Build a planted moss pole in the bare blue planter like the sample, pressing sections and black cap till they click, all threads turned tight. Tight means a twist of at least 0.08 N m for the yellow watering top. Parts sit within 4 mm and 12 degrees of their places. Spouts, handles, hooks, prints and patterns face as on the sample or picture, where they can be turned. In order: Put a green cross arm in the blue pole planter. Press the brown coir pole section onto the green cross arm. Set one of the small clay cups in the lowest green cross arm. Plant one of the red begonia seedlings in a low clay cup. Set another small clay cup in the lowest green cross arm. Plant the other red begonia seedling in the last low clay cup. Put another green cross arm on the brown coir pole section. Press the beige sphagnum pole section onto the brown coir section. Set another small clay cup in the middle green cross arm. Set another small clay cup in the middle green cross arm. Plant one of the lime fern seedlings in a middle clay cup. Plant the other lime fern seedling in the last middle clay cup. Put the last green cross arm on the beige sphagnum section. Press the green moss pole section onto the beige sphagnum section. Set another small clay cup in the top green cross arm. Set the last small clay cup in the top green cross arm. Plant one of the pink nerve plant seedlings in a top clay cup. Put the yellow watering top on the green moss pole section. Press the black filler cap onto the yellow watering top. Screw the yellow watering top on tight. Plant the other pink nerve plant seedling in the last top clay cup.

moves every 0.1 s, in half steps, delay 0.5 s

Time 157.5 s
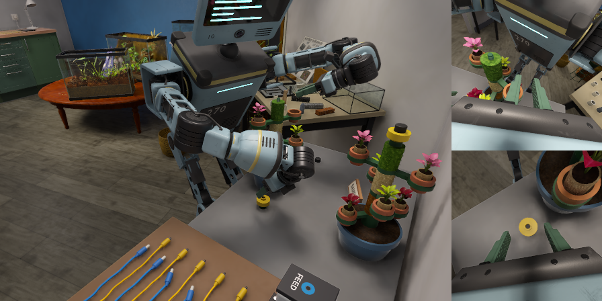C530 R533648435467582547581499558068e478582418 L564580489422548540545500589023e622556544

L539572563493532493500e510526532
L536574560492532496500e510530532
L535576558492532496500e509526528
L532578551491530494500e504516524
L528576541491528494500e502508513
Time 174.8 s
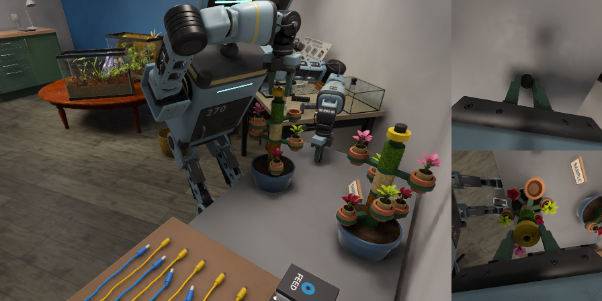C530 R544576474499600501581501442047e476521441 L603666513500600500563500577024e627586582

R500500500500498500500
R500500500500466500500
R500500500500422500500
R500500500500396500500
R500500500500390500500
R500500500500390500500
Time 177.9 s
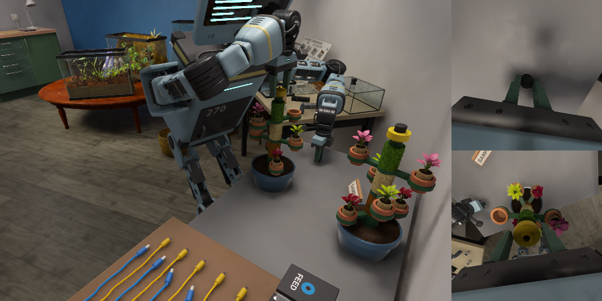C530 R544576474499600501428500430058e488548430 L603666513500600500563500577024e627586582

R500500500500518500500e488482501
R500500500500560500500
R500500500500596500500e482466505
R500500500500610500500
R500500500500612500500e481464508
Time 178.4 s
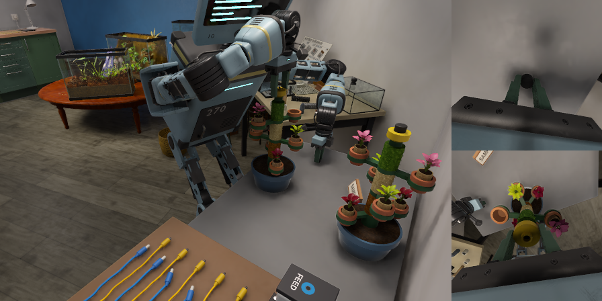C530 R544576474500600501430500428047e488549429 L603666513500600500563500577024e627586582

R500500500500610500500
R499500498500610500500e482466510
R500500500500612500500
R500500500500612500500e483466514
R502500499500610500500
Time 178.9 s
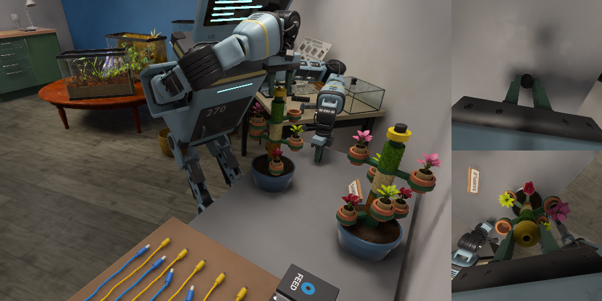C530 R544576474500600501404500471047e485542430 L603666513500600500564500577024e627586582

R500500500500610500500e484464519
R500500500500610500500
R499500498500610500500e484462523
R501500497500612500500
R500500500500610500500
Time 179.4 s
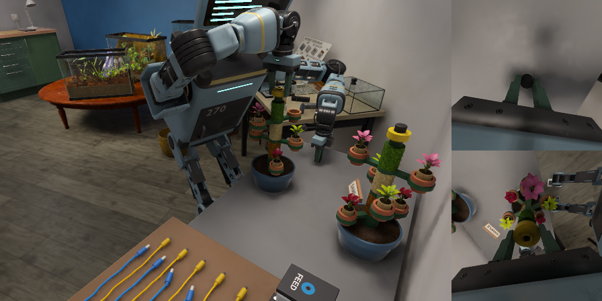C530 R544576474500600501434499575047e480533433 L603666513500600500563500577024e627586582

R500500500500604500500e494488509
R500500500500602500500
R499500498500602500500e498498501
R500500500500600500500e502504496
R501500497500600500500e501502497
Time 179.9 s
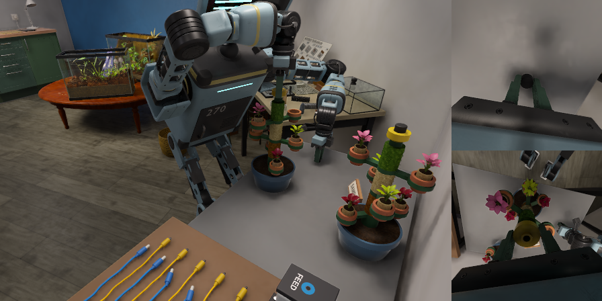C530 R544576474500600501531499595047e476523439 L603666513500600500563500577024e627586582

R500500500500602500500e502502499
R500500500500604500500
R499500498500606500500
R499500498498578501500
R500500500498534501500
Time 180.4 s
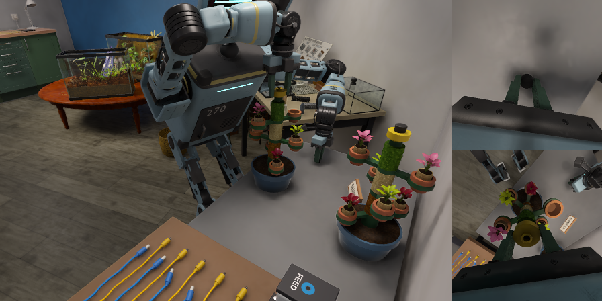C530 R544576474500600501593500538047e475521440 L603666513500600500563500577024e627586582

hold
hold
R499500498499500498511
hold
hold
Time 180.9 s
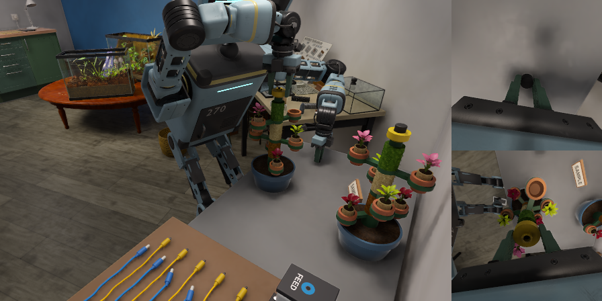C530 R544577474499600501583501444047e474518443 L603666513500600500563500577024e627586582

hold
R501500502501486502500e506514488
R501500502501444502500e518546463
R502500499500406500500
R501500497500392500500
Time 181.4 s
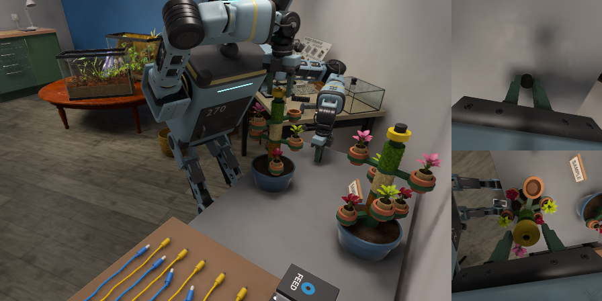C530 R544577474500600500581500441058e474518444 L603666513500600500563500577024e627586582

R500500500500390500500
R501500502500390500500e515536480
R500500500500390500500
R500500500500388500500
R500502500500388500500e515532487
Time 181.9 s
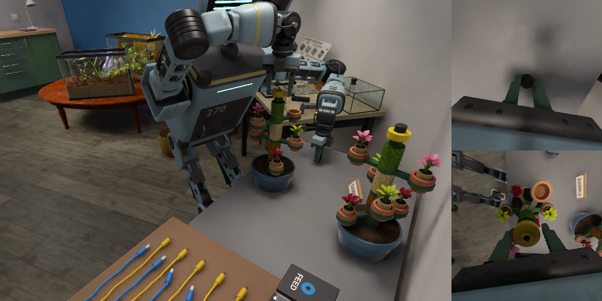C530 R544577474499600500597501475058e477525438 L603666513500600500564500577024e627586582

R499502503500390500500
R499500503500390500500
R500500500500390500500e518530495
R500500500500390500500
R500500500500388500500
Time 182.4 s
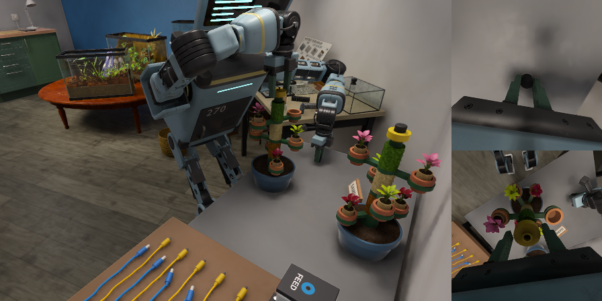C530 R544576474500600500571500571058e482536432 L603666513500600500563500577024e627586582

R500500500500388500500e515526497
R500500500500390500500
R500500500499390498500e510514500
R500502500499392498500e503504501
R500500500500394500500e503504501
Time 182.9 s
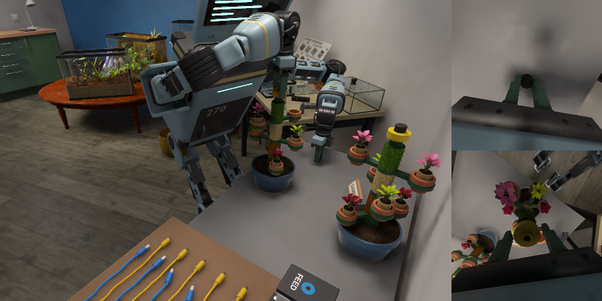C530 R544577474500600501475499597058e486544430 L603666513500600500564500577024e627586582

R500500500500394500500e506506501
R500500500500394500500e498494501
R500500500499394498500e498494501
R500500500499400498500e500500500
R500500500500434500500
